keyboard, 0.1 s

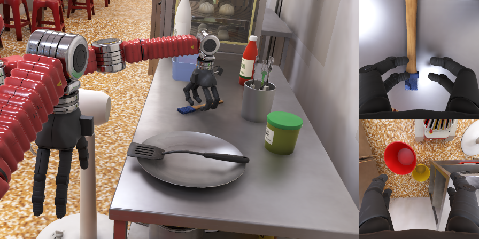R -170 430 619, 0 100 0, 5 0 100, 126, tips 18 -74 147, 18 74 147, -18 74 147, -18 -74 147. L 124 578 1362, 1 100 1, 64 0 -77, 38, tips 18 27 130, 18 -27 131, -18 -27 131, -18 27 131. Camera 1331, 4 42 91, 100 -9 0

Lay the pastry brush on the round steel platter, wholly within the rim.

L> d3 r4 w8 i1 l1
